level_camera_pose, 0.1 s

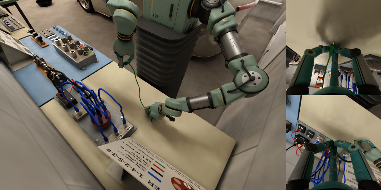R -90 434 518, -16 98 14, 73 21 -65, 7, tips 0 -12 145, 10 5 146, -10 6 146. L 51 693 387, -38 86 35, 3 39 -92, 7, tips 0 11 145, 12 -11 146, -7 1 143. Base. Camera 1535, 1 80 60, 100 -2 0
R478608379484598514573521435007t500500500i500500500m500500500 L513673347462586535503539408007t500500500i500500500m500500500 B500500500

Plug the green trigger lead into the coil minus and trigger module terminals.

R478608379484598514573522435006t500517490i477488483m523488484 L513673347462586535503539408012t500503500i503499500m497498500
